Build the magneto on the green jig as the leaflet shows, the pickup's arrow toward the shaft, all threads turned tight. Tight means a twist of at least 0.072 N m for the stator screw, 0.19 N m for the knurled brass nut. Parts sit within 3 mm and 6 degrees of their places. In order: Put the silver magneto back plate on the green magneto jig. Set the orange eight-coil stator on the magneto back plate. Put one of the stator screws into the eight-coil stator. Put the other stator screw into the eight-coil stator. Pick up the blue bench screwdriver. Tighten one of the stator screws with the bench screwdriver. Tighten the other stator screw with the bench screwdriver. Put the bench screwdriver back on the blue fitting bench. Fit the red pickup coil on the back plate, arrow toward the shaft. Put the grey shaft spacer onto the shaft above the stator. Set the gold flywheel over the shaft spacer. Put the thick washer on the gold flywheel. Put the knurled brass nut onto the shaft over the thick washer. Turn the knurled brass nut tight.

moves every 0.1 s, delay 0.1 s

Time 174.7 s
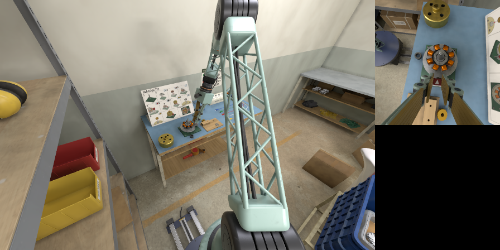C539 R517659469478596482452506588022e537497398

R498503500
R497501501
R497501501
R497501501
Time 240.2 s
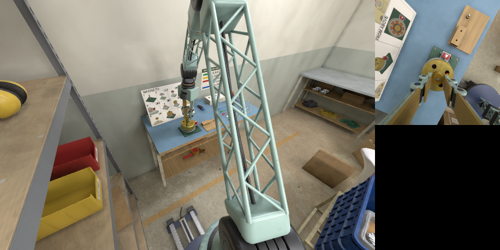C539 R501644460500600499563499422032e518477378

R500500500500541500500
R500500500499541500500
R500500500499541500500
R500500500499541499500
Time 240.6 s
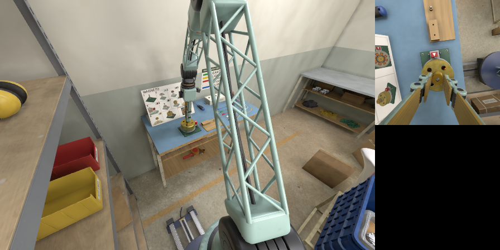C539 R501644460499600499500499400032e518478378

R500500500500541499500
R499500500500541499500
R500500500500541500500
R500500500500541500500
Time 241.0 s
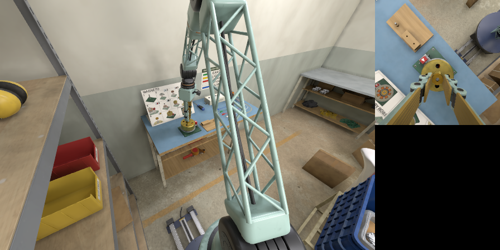C539 R501644460500600499450499413032e518478378

R500500500500541500500
R500500500500541500500
R500500500500541500500
R500500500500541500500
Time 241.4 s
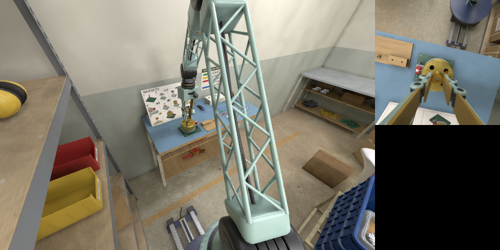C539 R501644460500600499410499457032e518477378

R500500500499541500500
R500500500499541499500
R500500500500541499500
R500500500500541499500
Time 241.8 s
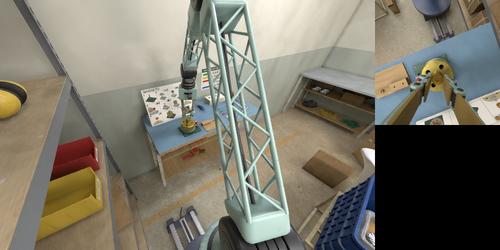C539 R501644460500600499403500523032e518478378

R500500500500542500500
R500500500500541500500
R500500500500541499500
R500500500500541499500
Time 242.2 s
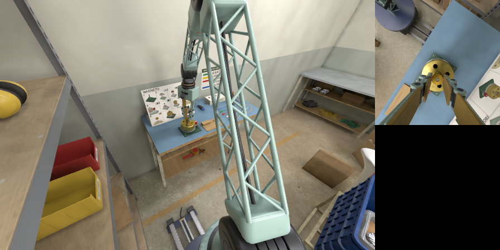C539 R501644460500600499428500569032e518478378

R500500500499541500500
R500500500500541500500
R500500500500541499500
R500500500500541499500
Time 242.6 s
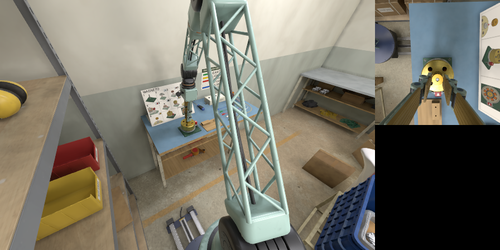C539 R501644460500600499487501599032e518478378

R500500500499541500500
R500500500499541500500
R500500500500541500500
R500500500500541499500
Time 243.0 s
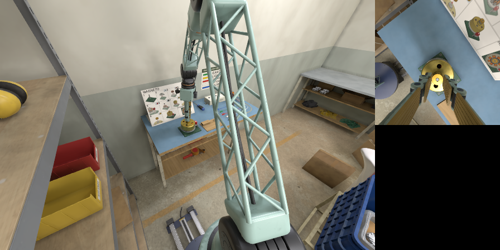C539 R501644460500600499539501592032e518478378

R500500500500542500500
R500500500500541500500
R500500500500541500500
R500500500499531500500
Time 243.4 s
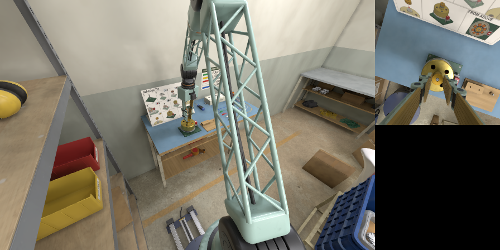C539 R501645460500600499584501554032e518478378

hold
R500500500500503500500
hold
hold
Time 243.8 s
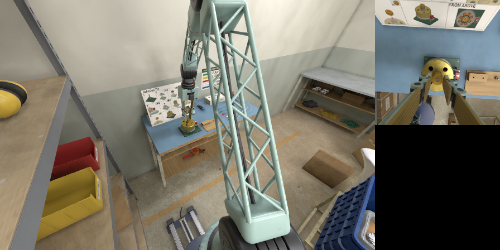C539 R501645460499600499591501542032e518478378

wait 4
R500501500
hold
hold
R500501500500500500510
R500501500500500500509
hold
